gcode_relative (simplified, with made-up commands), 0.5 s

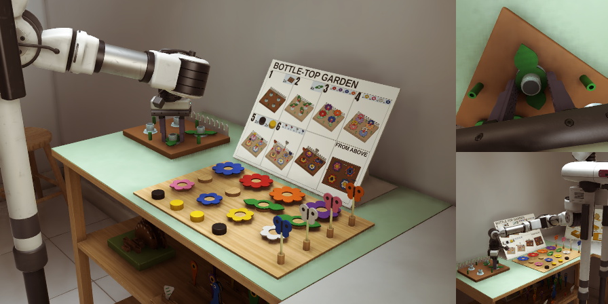R 768 92 35, 1 -1 -100, -55 84 -2, 42. Base. Camera -360 -993 601, 73 57 -37, 61 -79 0

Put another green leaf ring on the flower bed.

G91 G1 X-0.1 Y0.0 Z5.7 A0.0 B0.0 C0.0 S57.2
